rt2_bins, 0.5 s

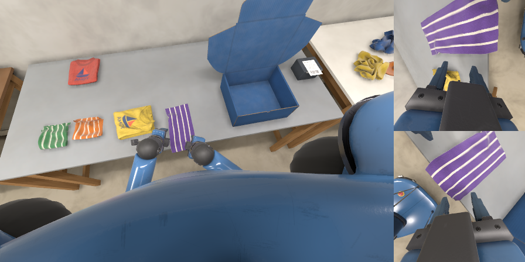R 341 -41 859, 50 10 -86, 80 -43 42, 55. L 401 89 876, 53 -14 -84, -76 36 -54, 55. Base. Camera 88 -12 1594, 39 -8 -92, -20 -98 0

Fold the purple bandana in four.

0 123 126 116 97 103 173 107 95 113 110 99 119 173 107 128 128 128
